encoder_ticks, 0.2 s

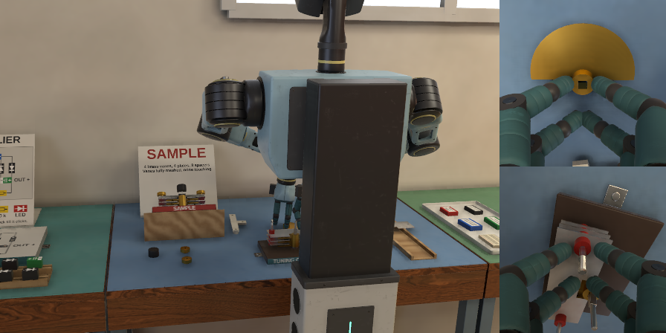R joints 57 32 -95 122 -125 81 77, 284 -38 71, -2 9 -100, -96 -26 0, 19, tips 18 -18 131, 19 18 130, -19 11 129, -19 -10 129. L joints 73 3 -110 67 -102 69 -126, 460 -5 18, 2 8 -100, -96 28 0, 15, tips 19 15 130, 19 -16 130, -19 -5 127, -19 5 127. Torso joints 758. Base. Camera -1187 435 666, 95 -19 -26, -19 -98 2
2695,2417,967,3439,626,2974,2923,19,18,-18,131,19,18,130,-19,11,129,-19,-10,129,2873,2079,800,2807,884,2830,618,15,19,15,130,19,-16,130,-19,-5,127,-19,5,127,758,0,0,2048

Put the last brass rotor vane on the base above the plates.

2709,2418,982,3456,647,2993,2929,51,18,-33,132,19,33,131,-19,32,131,-19,-32,131,2881,2082,804,2817,888,2838,621,0,19,-6,120,19,17,111,-19,16,114,-19,-17,113,758,0,0,2048
